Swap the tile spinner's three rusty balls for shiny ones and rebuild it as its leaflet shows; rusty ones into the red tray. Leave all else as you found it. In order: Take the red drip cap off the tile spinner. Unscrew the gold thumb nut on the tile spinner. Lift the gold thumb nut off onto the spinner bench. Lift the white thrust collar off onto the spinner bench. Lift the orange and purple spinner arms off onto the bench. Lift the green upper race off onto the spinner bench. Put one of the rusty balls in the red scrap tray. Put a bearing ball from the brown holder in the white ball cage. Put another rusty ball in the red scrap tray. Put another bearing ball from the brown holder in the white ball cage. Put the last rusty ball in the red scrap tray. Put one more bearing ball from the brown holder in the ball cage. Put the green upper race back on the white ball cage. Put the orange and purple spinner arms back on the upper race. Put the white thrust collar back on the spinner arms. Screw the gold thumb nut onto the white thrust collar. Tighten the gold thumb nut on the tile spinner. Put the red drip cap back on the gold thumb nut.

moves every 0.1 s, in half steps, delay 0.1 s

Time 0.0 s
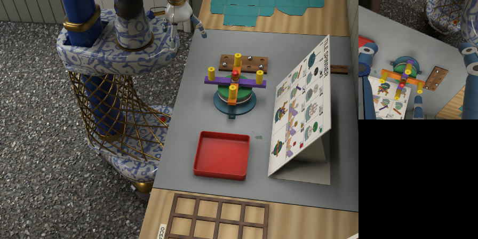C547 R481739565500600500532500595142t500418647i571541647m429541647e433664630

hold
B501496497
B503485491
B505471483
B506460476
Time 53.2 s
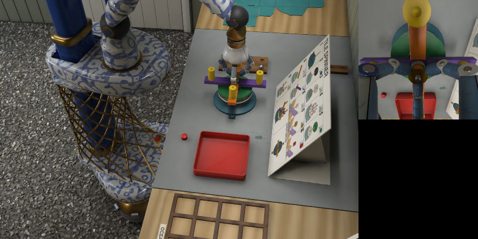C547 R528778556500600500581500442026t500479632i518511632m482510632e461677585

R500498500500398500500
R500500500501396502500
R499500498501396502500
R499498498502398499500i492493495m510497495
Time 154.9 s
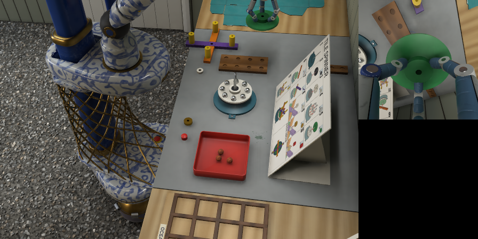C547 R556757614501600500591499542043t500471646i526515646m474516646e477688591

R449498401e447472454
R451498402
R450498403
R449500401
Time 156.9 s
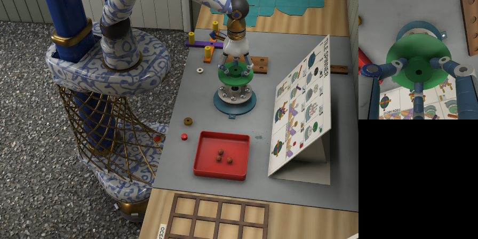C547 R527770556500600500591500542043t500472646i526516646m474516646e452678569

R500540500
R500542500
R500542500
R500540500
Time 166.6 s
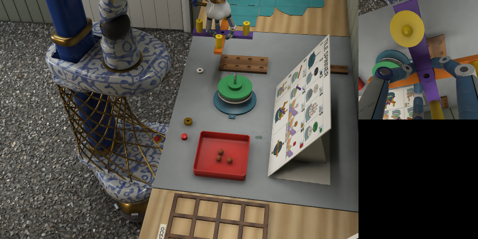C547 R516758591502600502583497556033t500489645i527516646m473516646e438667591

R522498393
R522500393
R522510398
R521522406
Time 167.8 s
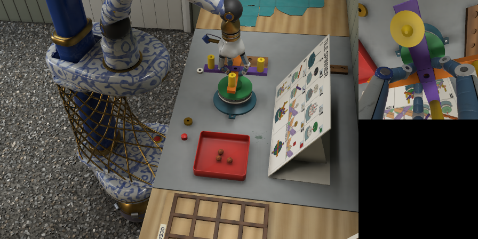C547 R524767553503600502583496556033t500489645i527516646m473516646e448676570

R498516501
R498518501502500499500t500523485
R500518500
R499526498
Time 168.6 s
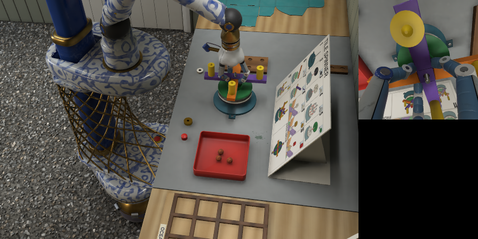C547 R524777554504600503583496556033t500489645i527516646m473516646e450678567

R500518500
R500508500
hold
hold
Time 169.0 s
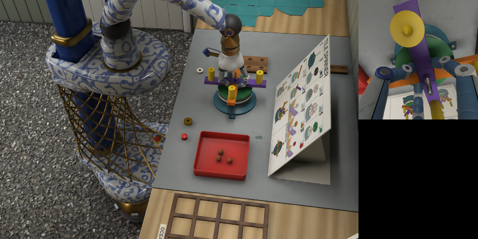C547 R524782554504600503583496556033t500489645i527516646m473516646e452680566

hold
R499500498500498500500t500512494i481490492m520489492
Rt500501500i499500500m501500500
R500500500t500499500i501500500m499500500
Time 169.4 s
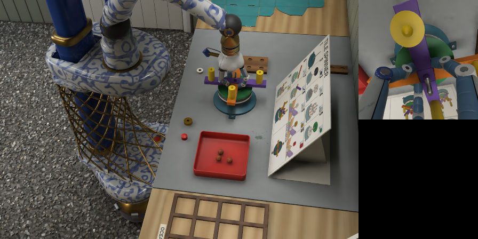C547 R524782554504600502582496557033t500489645i527516646m473516646e452680566

R500500500500498500500t500498500i501500500m499500500
Rt500498500i501500500m499500500
Rt500497500i501501500m499501500
R500500500500498500500t500485500i507504500m493504500
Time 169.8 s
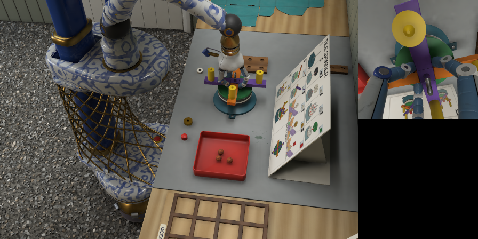C547 R524782554504600502582496557038t500487646i530517646m470517646e452680566

R500494500t500475500i512507500m488507500
R500474500500502500500t500480501i509505500m491506500e490494500
R500450500500504500500t500490501i503502500m497502500
R500424497500504500500i498499500m502499500
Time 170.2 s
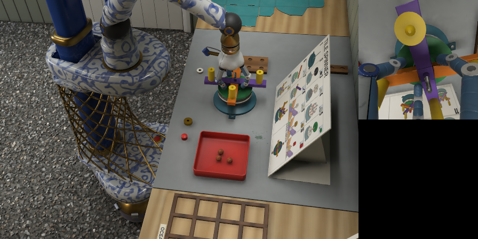C547 R524780554504600502582496558067t500465646i539523646m461522647e451679566

R500412500i497498500m504498500
R500420500i496497500m504497500
R500438500i496497500m504497500
R502466499i496497500m504497500
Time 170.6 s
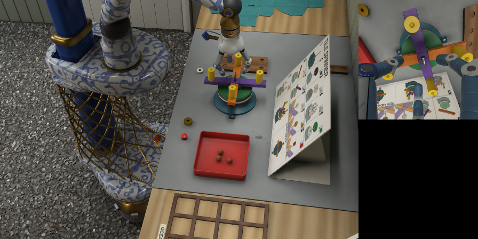C547 R524762554504600502583496556065t500463647i537521646m464521647e446675571

Ri497498500
Rm502499500
hold
hold
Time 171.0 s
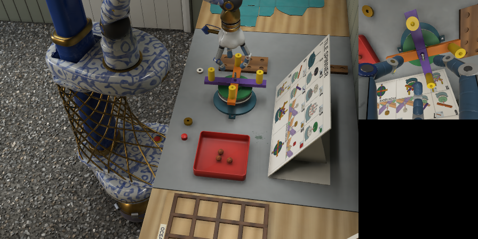C547 R524758554504600502583496556059t500463647i533519647m468518647e445674572

hold
Rt500498501i501501501m498501501
Rt500487503i511506503m489507503
Rt500475503i524514503m475515503
Rt500464500i533519500m467519500
Rt500468497i528516497m472516497
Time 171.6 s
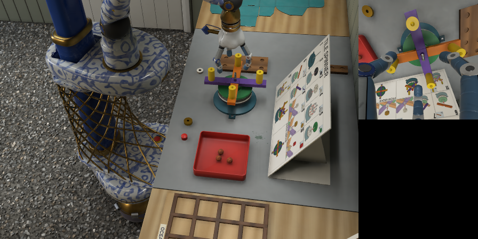C547 R524758554504600502583496556097t500444650i549528650m451528651e445674572

Rt500480496m484509496
hold
hold
hold
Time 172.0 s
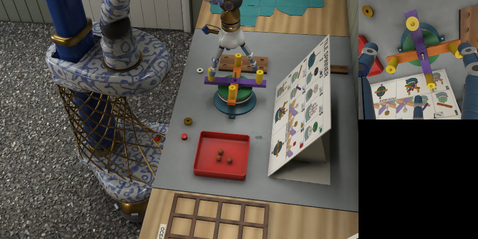C547 R524758554504600502583496556142t500418647i571540647m429541647e445674572

R486500522t500511500i496498500m505497500
R471500545t500513500i491495500m510495500
R458498568t500512500i490495500m510494500
R452498581500500503500t500507499i491495499m509495499
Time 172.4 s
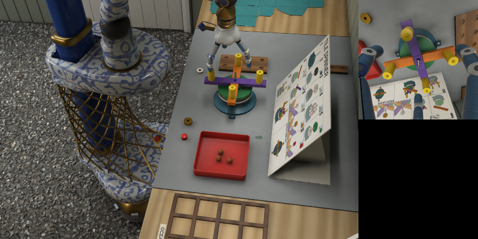C547 R520758560504600502583496556129t500429647i564537647m437537647e443672576

R447498587t500506500i491495500m509495500
R445500589t500505500i491495500m510494500
R446506586t500505500i490494500m510494500
R449516586500500503500t500506500i491495500m510494500
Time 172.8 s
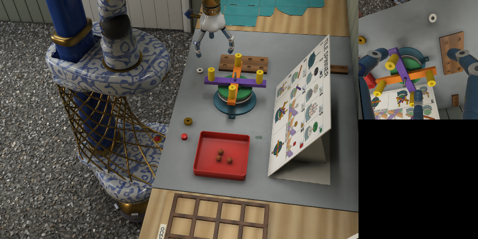C547 R508758579503600501583497556107t500437647i553531647m448530647e434665592

R453538578t500507500i491495500m510494500
R459558566t500508500i490494500m510494499
R472578547502500503500t500508500i490494497m510494495
R481592528501500504500t500508500i490494493m510494490
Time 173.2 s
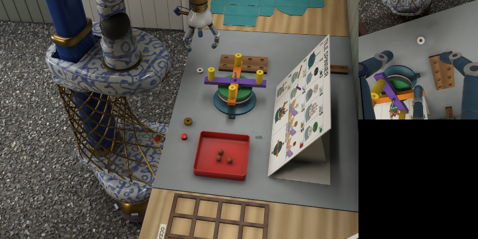C547 R499768595502600500583498556083t500445647i541524647m460523646e428664605

R491598511t500508500i490494488m511494487
R498598504t500510496i490494489m510494491
R501584502t500512491i492495492m504498495
R500562500t500512489i497498497m503498499
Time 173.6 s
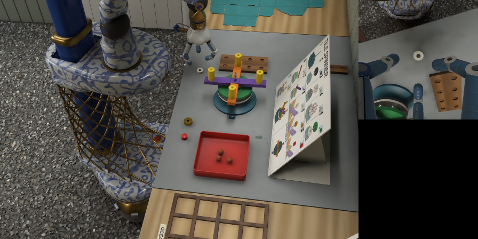C547 R497790598500600501583500556055t500457644i528516635m474515633e440667590

R498534501t500512490i497499499
Rt500508497i496498498m504498498
Rt500505501i488493494m512493494
Rt500495502i500499500m501500500
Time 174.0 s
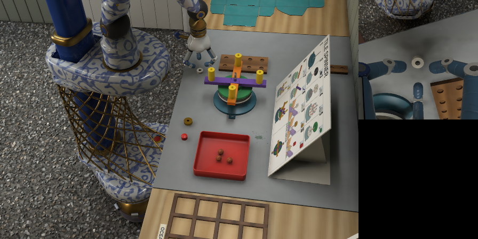C547 R497796598500600501583500556039t500471635i523514632m477513632e447670586

Rt500499497i503502502m497502502
R500504497t500501497
R499526498t500502498i502501501m498501501
R499546498498498501500t500505498i492495496m508495496
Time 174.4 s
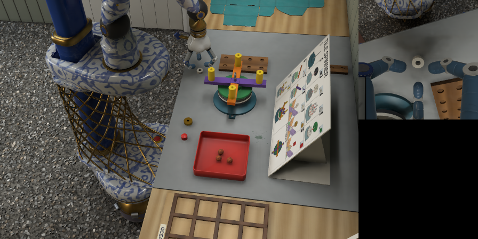C547 R497797598500600500583499556040t500470633i524514632m477514632e447670585

R500548500t500499499i501500500m499500500e543524481
R500538500t500501500e533520488
R499522498
hold
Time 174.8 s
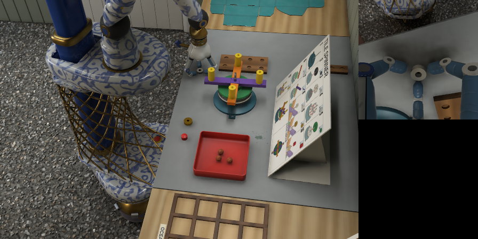C547 R497807598499600500582500557038t500471632i523513632m477513632e456675582

Ri501501501
R500500500m499501501
Rt500503500i498499501m502499501
Rt500505500i496498501m504498501
Rt500505500
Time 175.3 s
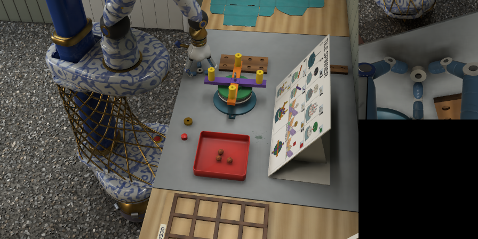C547 R497807598500600500582500557037t500474633i523513632m477513632e456675582

Rt500504500i496498500m504498500
Rt500503500i496498500m504498500
Rt500503500i496498500m504498500
Rt500503500i496498500m504498500
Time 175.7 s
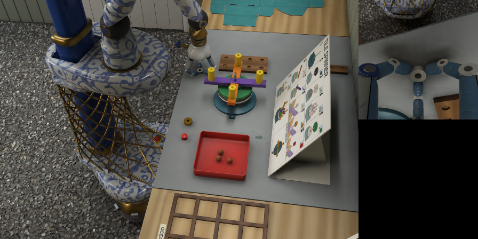C547 R497807598500600500582500557026t500479633i518510632m482510632e456675582

Rt500503500i496498500m504498500
Rt500500499i498499499m502499499
Rt500503497i494496496m506496496
Rt500507495i490494492m511494492
Rt500508495i488493492m512493492
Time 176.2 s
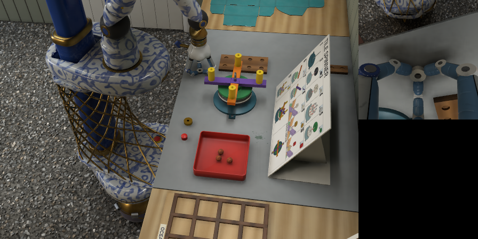C547 R497807598500600500582500557022t500480632i516509632m484509632e456675582

Ri489494493m511494493
hold
hold
R500482500t500508496m511494493
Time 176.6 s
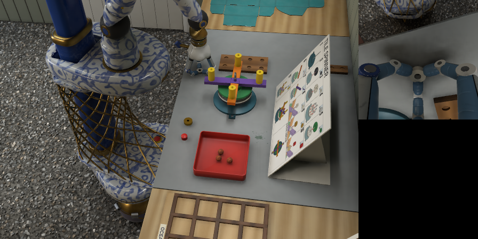C547 R497807598500600500582500557020t500481631i516508631m485508631e456675582

R500462500
R500438500
R502418499
R500406497
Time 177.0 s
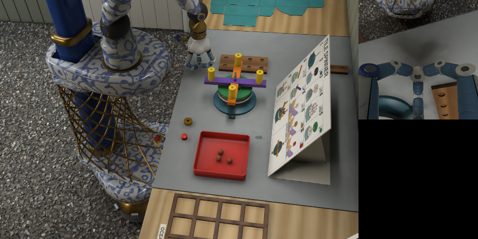C547 R497797598500600499582500557020t500481631i516509631m485508631e449671584

R500398497
R504396495501502502500
R511398487
R525408470
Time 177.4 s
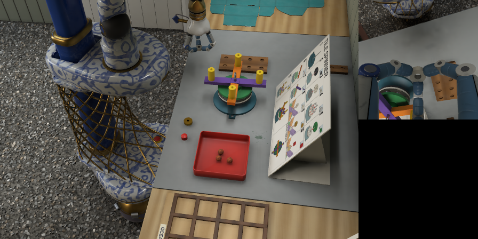C547 R497774597500600499583500556020t500481631i516509631m485509631e432665598

R538420450
R550442432
R557466422
R564486414500500500500
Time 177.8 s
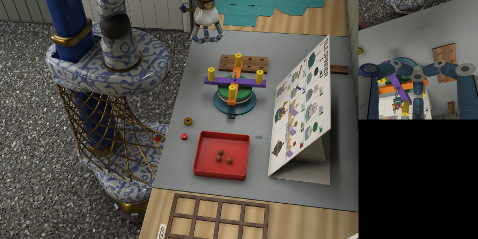C547 R506759586500600500583500556020t500481631i516509631m485509631e431664599

R564496412e550528405
R564500412
R563506413
R557526425
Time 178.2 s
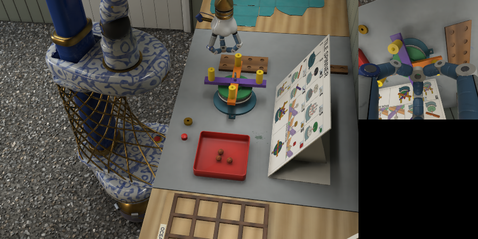C547 R520758567499600501583500556020t500481631i516509631m485509631e441670579

R548546436
R528558460
R509558486
R502536499
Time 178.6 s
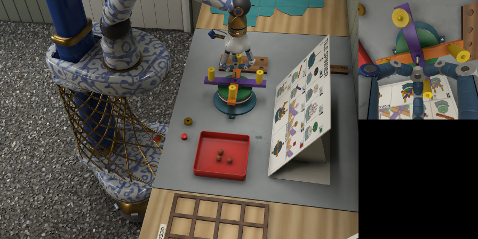C547 R528768556499600501583500556020t500481631i516509631m485509631e451679568

R500512500
R499502498
hold
hold
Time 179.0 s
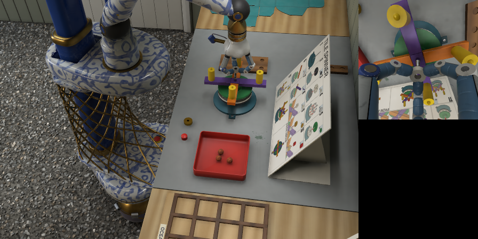C547 R528771556500600500583500556020t500481631i516509631m485509631e452680567

hold
R500510500500498500500
R500520500
R500522500
R500522500
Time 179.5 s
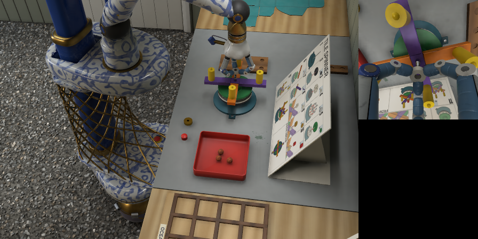C547 R528773556500600500582500557020t500481631i516509631m485509631e453680566

R502528499
R502534499
R499530498
R498522501
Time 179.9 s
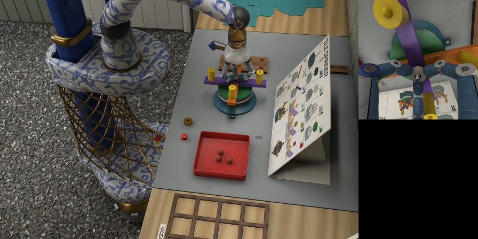C547 R528779556500600500583500556020t500481632i516509631m485509631e455682565

R500514500
hold
hold
hold
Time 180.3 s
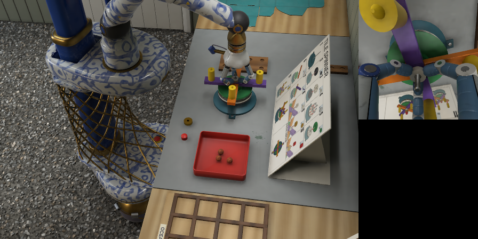C547 R528782556500600500583500556020t500481631i515508631m485508631e455683564

Rt500506497i491495495m508495495
Rt500502499i497498498m503498498
R500500500500498500500t500499500i501500500m499500500
Rt500499500i501501500m499501500
Rt500498500i501501500m499501500
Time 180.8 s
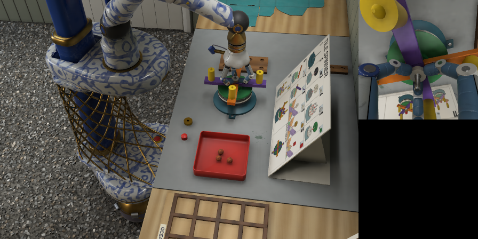C547 R528782556500600500582500557022t500480632i517509632m484509632e455683564

R502496499500498500500t500498500i502501500m498501500
R502474499500500500500t500494500i505503500m494503500
R500450500t500491500i508505500m491505500
R500424500i507505501m492505501
